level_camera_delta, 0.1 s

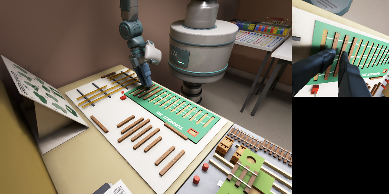R 3 398 631, 28 92 -26, 62 -38 -69, 13. Base. Camera 1126, -1 60 80, 100 2 0

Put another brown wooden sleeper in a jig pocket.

R488492460500500500500 B500500500
